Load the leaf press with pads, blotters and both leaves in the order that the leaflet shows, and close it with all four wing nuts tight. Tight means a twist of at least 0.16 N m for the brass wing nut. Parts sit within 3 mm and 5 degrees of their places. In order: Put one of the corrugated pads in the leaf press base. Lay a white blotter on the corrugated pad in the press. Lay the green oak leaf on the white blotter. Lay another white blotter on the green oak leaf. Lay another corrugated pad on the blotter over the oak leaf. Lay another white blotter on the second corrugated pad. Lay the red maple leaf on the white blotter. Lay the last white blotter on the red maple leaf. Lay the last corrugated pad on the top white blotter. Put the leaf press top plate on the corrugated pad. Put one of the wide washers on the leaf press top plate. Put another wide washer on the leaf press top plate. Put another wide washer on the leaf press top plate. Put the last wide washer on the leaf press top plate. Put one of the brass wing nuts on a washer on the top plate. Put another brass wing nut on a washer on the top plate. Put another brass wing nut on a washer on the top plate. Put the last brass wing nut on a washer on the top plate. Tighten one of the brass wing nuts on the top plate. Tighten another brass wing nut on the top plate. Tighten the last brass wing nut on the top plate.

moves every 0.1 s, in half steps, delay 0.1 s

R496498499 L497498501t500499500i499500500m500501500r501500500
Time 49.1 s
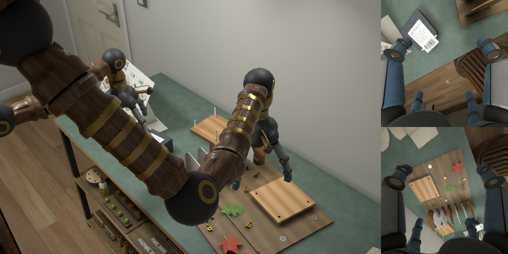C537 R538719489500600500419500559195t500390679i609500679m500609679r391500679e492656395 L426740570500600500581500441195t500610679i610500679m500390679r390500679e343684509

R496482499t500506500i494500500m500494500r506500500 L499486502t500494500i494500500m500506500r506500500
R496458499t500512500i489500500m500489500r511500500 L502464504t500488500i488500500m500512500r512500500
R498432499t500511500i489500500m500489500r511500500 L512444510t500489500i488500500m500512500r512500500
R498412499t500509500i489500500m500489500r511500500e543454492 L524430518t500491500i489500500m500511500r511500500
R498402499t500506500i489500500m500489500r511500500e570418481 L534424525t500494500i489500500m500511500r511500500
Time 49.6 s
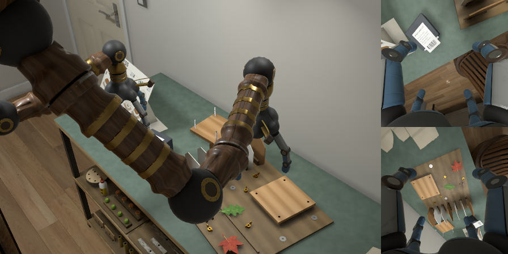C537 R538709489500600500419500559176t500402679i598500679m500598679r402500679e494654395 L429731572500600500581500441174t500597679i597500679m500403679r403500679e345683510

R498400499t500505500i489500500m500489500r511500500e581394474 L538428530t500495500i490500500m500510500r510500500
R497400501t500505500i489500500m500489500r511500500e581382479 L535440527t500495500i496500500m500504500r504500500
R496398499t500507500i489500500m500489500r511500500e569386485 L526454522t500493500i497500500m500503500r503500500
R496396499t500508500i489500500m500489500r511500500e557392489 L513470513t500497501i489500501m500511501r511500501
R494398498t500508500i489500500m500489500r511500500e542414498 Lt500502500i498500500m500502500r502500500
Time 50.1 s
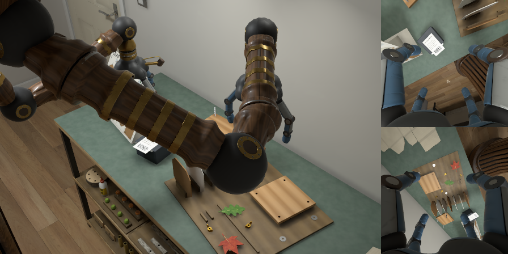C537 R538682489501600500419501559149t500412679i581500679m500581679r419500679e512628388 L438715579499600500581500441155t500588679i587500679m500413679r413500679e357677520

R494410498t500508500i489500500m500489500r511500500e531430504 L496496499t500498500
R496432499t500509500i489500500m500489500r511500500e526434500 Lt500497499
R497460501t500509500i488500500m500488500r512500500e519448503
R497484501t500509500i488500500m500488500r512500500e509476504
R497496501t500510500i488500500m500488500r512500500
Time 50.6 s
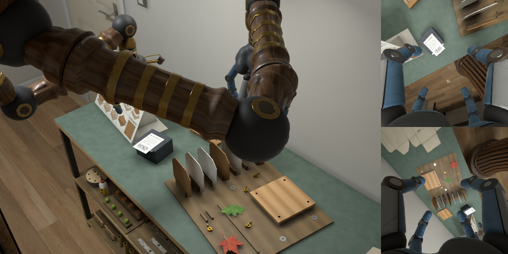C537 R538664489500600500419500559119t500426679i564500679m500564679r436500679e520608386 L438714579500600500581500441150t500585679i585500679m500415679r415500679e358677521

Rt500511500i487500500m500487500r513500500
Rt500512500i487500500m500487500r513500500
Rt500512500i487500500m500487500r513500500
R494496498t500513500i487500500m500487500r513500500
R492496497t500513499i487500499m500487499r513500499 L494498498
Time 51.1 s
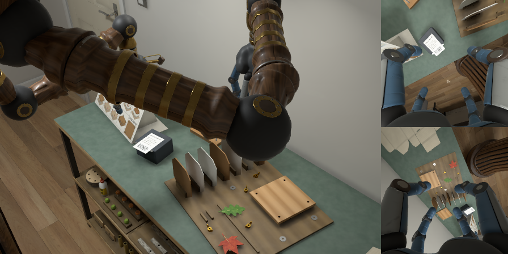C537 R538664489500600500419500559082t500444679i545500679m500545679r455500679e520607387 L438714579500600500581500441150t500585679i585500679m500415679r415500679e358677521

R492496497t500513499i487500499m500487499r513500499 L494498498
Rt500513500i487500500m500487500r513500500
Rt500512500i488500500m500488500r512500500 L496498499
R497498501t500512500i495500500m500495500r505500500
Rt500512500i494500500m500494500r506500500
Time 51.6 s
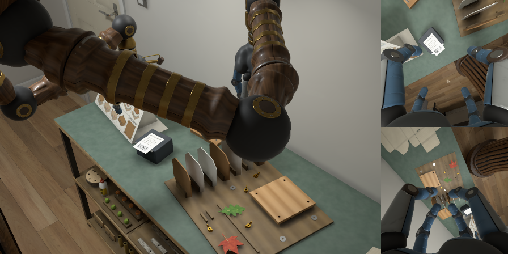C537 R537664488500600500419500559043t500464679i527500679m500527679r473500679e520607386 L438714579500600500581500441150t500585679i585500679m500415679r415500679e357677521

Rt500509500i499500500m500499500r501500500
Rt500503498i490500496m500490496r510500496
Rt500501500i498500500m500498500r502500500
Rt500503499i496500498m500496498r504500498
Rt500510497i490500495m500490495r510500495 L500494500
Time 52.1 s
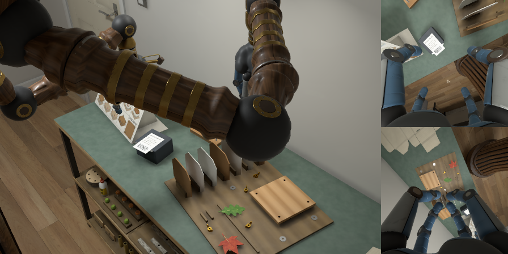C537 R537664489500600500419500559027t500474678i521500678m500521678r479500678e520607386 L438714579500600500581500441150t500585679i585500679m500415679r415500679e357677521

Rt500499501i502500501m500502501r498500501 L506488502501502496500
Rt500498501i502500501m500502501r498500501 L509482504500504493500
Rt500497503i508500504m500508504r492500504 L514476504500504493500e510492518
Rt500501501i504500502m500504502r496500502 L520470506500504493500e511488524
L521466509499504490500e511486526
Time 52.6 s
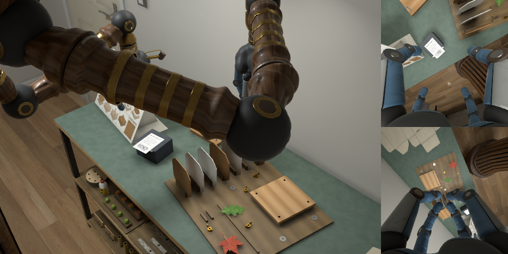C537 R537664488500600500419500559026t500476679i521500678m500521678r479500678e520607386 L442710580504600500579497439150t500585679i585500679m500415679r415500679e358676522

L525458509499506487500e513486528
L528450509499508487500e514484530
L528446509500510486500e513482535
L530440510500510486500e511480538
L530436510501512484500e510478543
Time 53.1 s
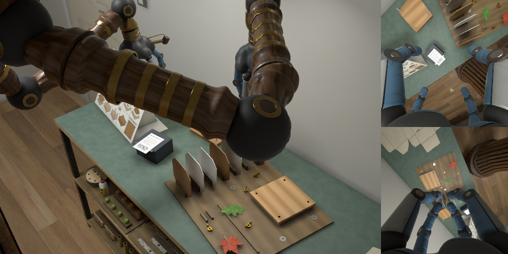C537 R537664489500600500419500559026t500477679i523500679m500523679r477500679e520607386 L450698582515599499574488433151t500585679i585500679m500415679r415500679e360673529

L528430511501514484500e511476545
L524426511501514484500e509474549
L522422510501514484500e504472553
L519422508501516484500e500470555
L516422505501518484500e498468558
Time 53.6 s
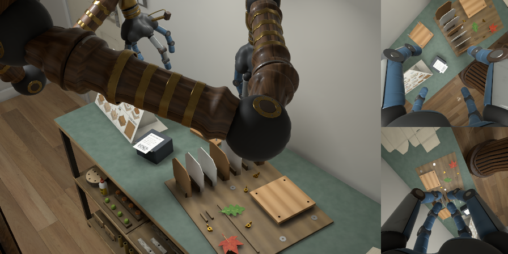C537 R537664489500600500419500559026t500477679i523500679m500523679r477500679e520607386 L459678585529596498562480424151t500585679i585500679m500415679r415500679e361667541

L509420504503520485500e494464561
L502422501503520488500e490462563
L496426499502522489500e485458564
L488428500501522491500e480456568
L483430501502520494500e474452569
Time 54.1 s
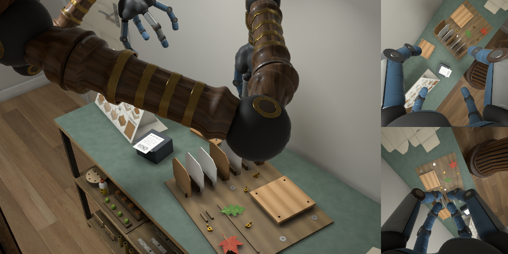C537 R537664489500600500419500559026t500477679i523500679m500523679r477500679e520607386 L461657585539592495544477413151t500585679i585500679m500415679r415500679e358658557

L477434502503518495500e469448570
L471438505502516497500e464442570
L466444509501512498500e463440569
L464446512502508501500e461436568
L461450515501504503500e460432562
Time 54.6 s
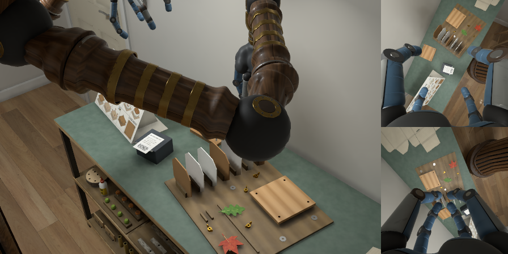C537 R537664489500600500419500559026t500477679i523500679m500523679r477500679e520607386 L455641587540591493531480407151t500585679i585500679m500415679r415500679e348645575

L462454518501500503500e457430558
L461458520501496506500e456430553
L459460523501494506500e457428548
L458462525501492506500e454428544
L455466525500492507500e452428541
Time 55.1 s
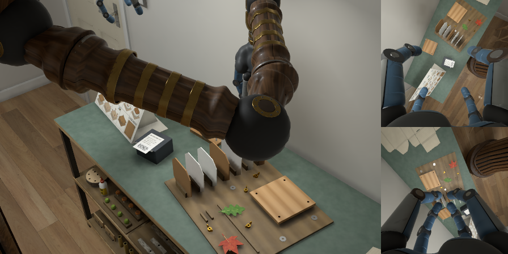C537 R537664489500600500419500559026t500477679i523500679m500523679r477500679e520607386 L445630592536593497534483407151t500585679i585500679m500415679r415500679e336626590

L451470523500490507500e451428535
L450474522499488509500e452428531
L448478521499488509500e453432524
L448482521499488509500e451430521
L446484520498486511500e453430517
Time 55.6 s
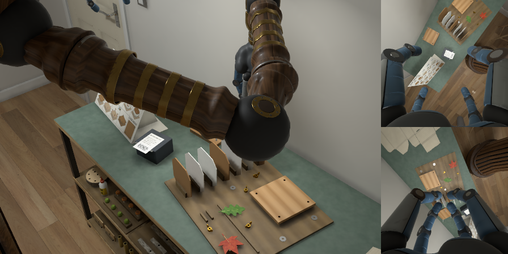C537 R537664489500600500419500559026t500477679i523500679m500523679r477500679e520608386 L432623599529596501545487412151t500585679i585500679m500415679r415500679e321607599

L445486519498486511500e454434513
L443490518498486511500e456432509
L441492517498484511500e453436506
L444492516498484511500e460440503
L445494515497486512500e464442500
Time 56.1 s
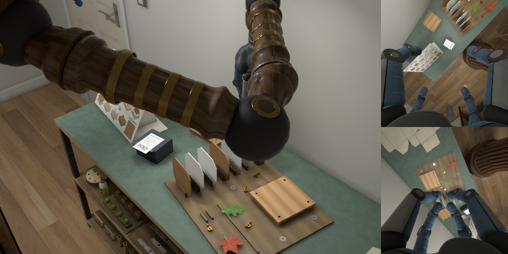C537 R537664489500600500419500559026t500477679i523500679m500523679r477500679e520608386 L417620604519598503558491419151t500585679i585500679m500415679r415500679e307589602

L445496512495486511500e468444498
L447496511496484509500e464446496
L449496509499484509500e470454495
L451496509499486509500e476454494
L454498508497488508500e478458493
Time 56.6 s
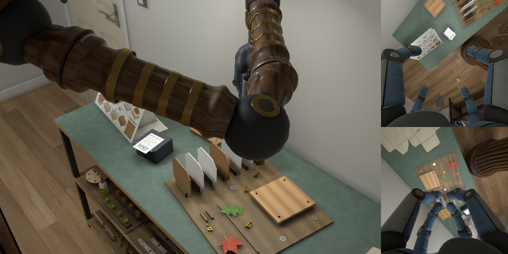C537 R537664489500600500419500559026t500477679i523500679m500523679r477500679e520607386 L404620607509600502570495429151t500585679i585500679m500415679r415500679e296574601

L458498506497488508500e483466494
L461496505497488508500e483468494
L465498503497488505500e485470493
L469498504497490505500e487476494
L473498501499492504500e493480496
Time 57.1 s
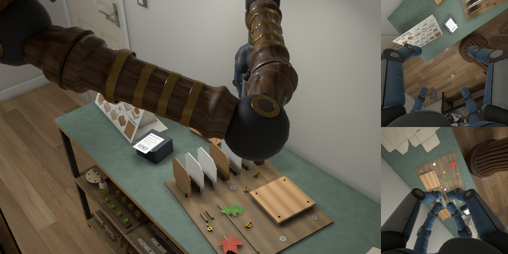C537 R537664489500600500419500559026t500477679i523500679m500523679r477500679e520607386 L393620609503600501578498437151t500585679i585500679m500415679r415500679e288564598

L477498502499494504500e495484497
L483498501e501488498
L488498500499498502500e503492499
hold
L496500499500498500500
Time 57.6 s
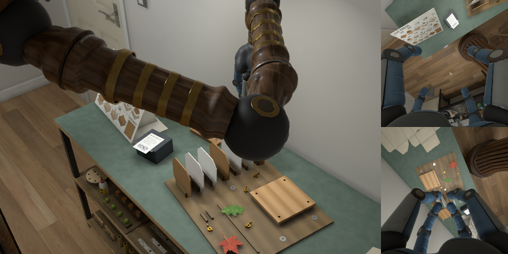C537 R537664489500600500419500559026t500477679i523500679m500523679r477500679e520608386 L389620609500600500580500441151t500585679i585500679m500415679r415500679e285559597

hold
hold
hold
B502503498
L497498498 B508511492
B516521485
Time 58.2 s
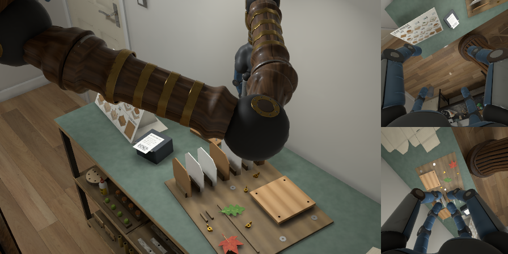C537 R537664488500600500419500559026t500477679i523500679m500523679r477500679e520608386 L389619609500600500581500441151t500585679i585500679m500415679r415500679e285559597

B524531478
B531538472
B536544468
B539548466
B539549465
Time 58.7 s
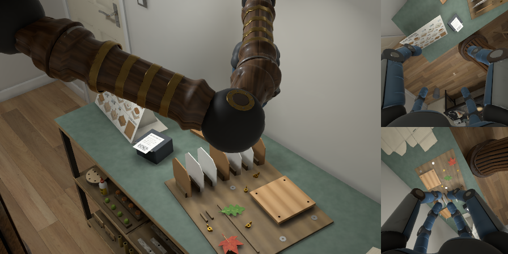C537 R535664494500600500425500566026t500477679i523500679m500523679r477500679e510607395 L398620628500600500575500434151t500585679i585500679m500415679r415500679e294560624

B538546465
B534542468
B529536473
B522528479
B515519485
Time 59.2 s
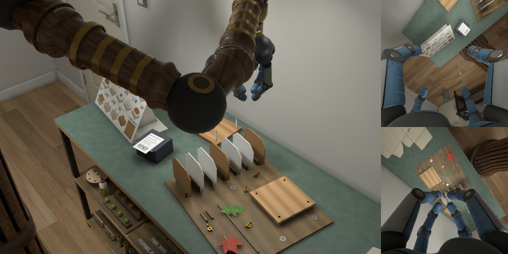C537 R533664503500600500433500575026t500477679i523500679m500523679r477500679e495608405 L414620652500600500566500425151t500585679i585500679m500415679r415500679e310559661

B507509493
hold
hold
hold
hold
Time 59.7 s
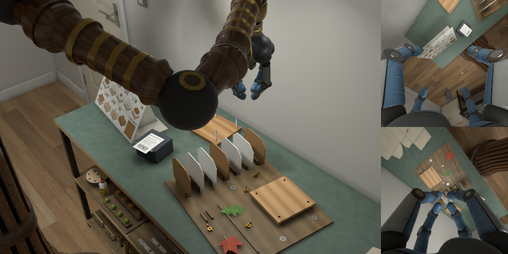C537 R533664503500600500436500576026t500477679i523500679m500523679r477500679e492608407 L418619656500600500564500424151t500585679i585500679m500415679r415500679e314559668

hold
hold
hold
hold
hold
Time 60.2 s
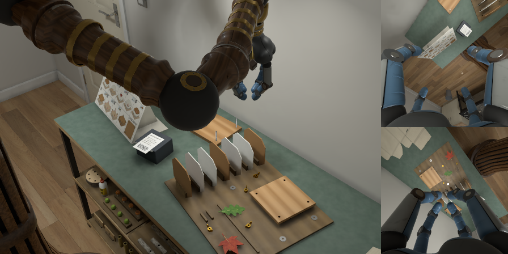C537 R534664504500600500435500576026t500477679i523500679m500523679r477500679e493608408 L418620657500600500565500424151t500585679i585500679m500415679r415500679e315559668

hold
R497502497 L497502497
R498512499e506512508 L498512499e508516501
R499524502e506524508 L499524502e508528501
R499532504e506536508 L499534502e508536501
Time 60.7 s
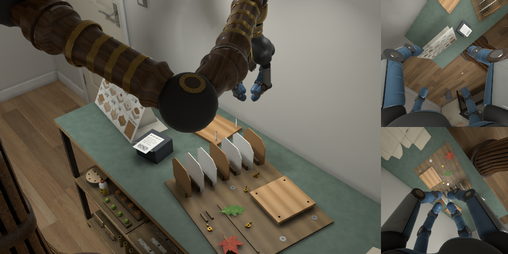C537 R533665503500600500436500576026t500477679i523500679m500523679r477500679e493609408 L418621656500600500565500424151t500585679i585500679m500415679r415500679e315560668

R497538501e504542508 L497540501e506542500
R496548499e502546505 L494548498e506548502
R494548498e502546505 L494548498e506550502
R496546499e502546507 L496546499e506548500
R496538499e504542508 L496538499e508542501
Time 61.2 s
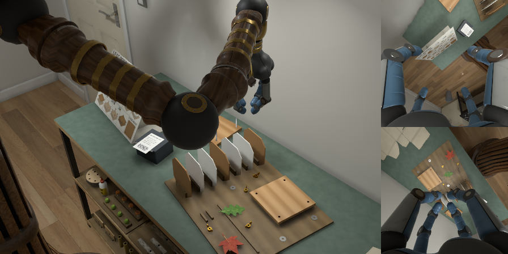C537 R533677504500600500435500576026t500477679i523500679m500523679r477500679e492620408 L418633656500600500565500424151t500585679i585500679m500415679r415500679e315572669

R498536499e504538506 L496538499e508540501
R498536499e504538506 L496536499e506540500
R498538499e504540506 L498538499e506542500
R496540499e504542506 L498540499e508544501
R496542499e504544506 L496544499e506546500
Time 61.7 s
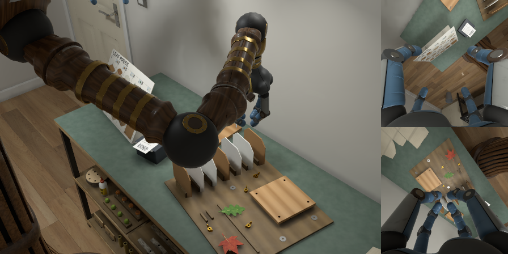C537 R533689504500600500436500576026t500477679i523500679m500523679r477500679e492631408 L418644656500600500565500424151t500585679i585500679m500415679r415500679e315583669

R498542499e504544508 L496542499e506546500
R498540499e504542508 L496542499e506544500
R496536499e504540506 L496538499e506542500
R496540501e504542506 L496540499e506544500
R498542499e504544508 L498542499e506546500
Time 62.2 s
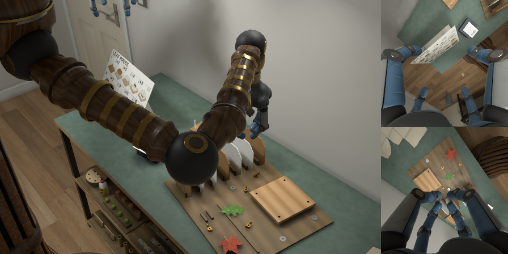C537 R533700504500600500436500576026t500477679i523500679m500523679r477500679e492643408 L418656656500600500565500424151t500585679i585500679m500415679r415500679e315595669

R498540499e504542508 L498540499e508544501
R498536499e504538506 L498536499e506542500
R496538499e504540506 L496538499e506542500
R496540499e504544506 L496542499e506544500
R496536499e504542506 L496536501e506542500
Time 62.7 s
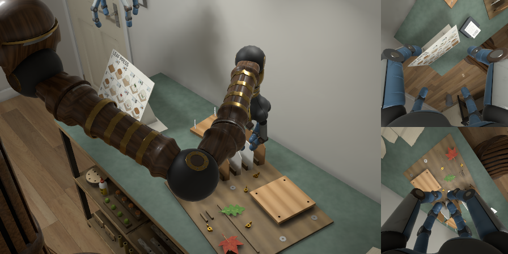C537 R533712504500600500436500576026t500477679i523500679m500523679r477500679e492654408 L418667656500600500565500424151t500585679i585500679m500415679r415500679e315606669

R497526501e506534506 L496526501e506536500
R498516499e506520506 L496516499
hold
L498502499
hold
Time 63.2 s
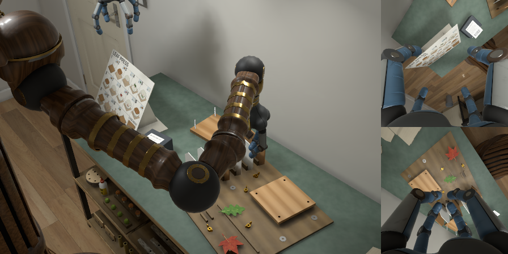C537 R533718504500600500436500576026t500477679i523500679m500523679r477500679e493662408 L418673656500600500565500424151t500585679i585500679m500415679r415500679e315613668

hold
hold
hold
R497504501 L496504499
R497514501e504516508 L496514499e506516500
R496524499e504528506 L496526499e506528500
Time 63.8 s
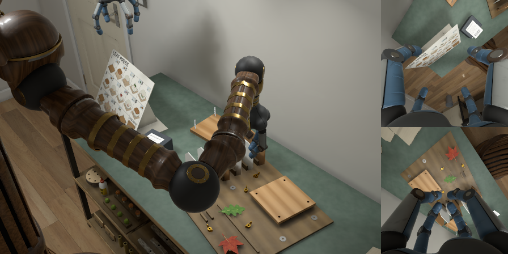C537 R533719504500600500436500576026t500477679i523500679m500523679r477500679e493662408 L418674656500600500565500424151t500585679i585500679m500415679r415500679e315614668

R496534499e504538506 L498534499e506538500
R498540499e502544505 L498540499e506544500
R498550499e502548507 L498550499e506550502
R498552499e502548507 L496552499e506552502
R498544499e502544505 L496546499e506546502
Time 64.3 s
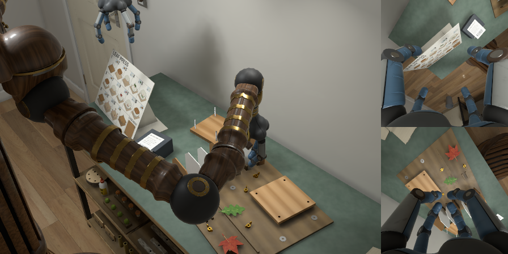C537 R533729504500600500436500576026t500477679i523500679m500523679r477500679e493672408 L418685656500600500565500424151t500585679i585500679m500415679r415500679e315624668

R496538499e502542505 L496540499e506542500
R496538499e502540505 L496538499e506542500
R498538499e504540506 L496538499e506542500
R498540499e504542506 L497540501e506544500
R498542499e504544506 L497542501e506546500
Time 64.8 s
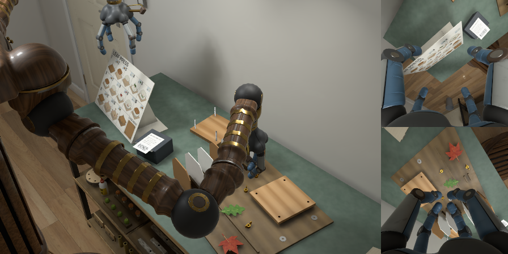C537 R533741504500600500436500576026t500477679i523500679m500523679r477500679e492684408 L418697656500600500565500424151t500585679i585500679m500415679r415500679e315636669

R498542499e504544506 L498542499e506546500
R498544499e502546505 L498544499e506548500
R498542499e502546505 L496544499e506548500
R498540499e504544506 L496542499e506546500
R496542501e504544506 L498542499e506544500
